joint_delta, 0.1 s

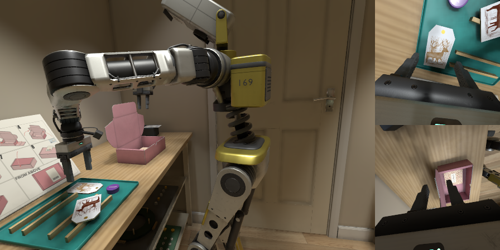R joints 98 17 -98 50 109 -88 -71, 583 -114 1037, -4 17 -98, -97 -23 0, 40. L joints 84 66 -104 92 87 -70 49, 439 381 867, 0 0 -100, -37 93 0, 81. Torso joints 443. Base. Camera -211 703 1141, 50 -84 -20, -86 -50 -6

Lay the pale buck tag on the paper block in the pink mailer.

L464478497464493538491500 B500500500
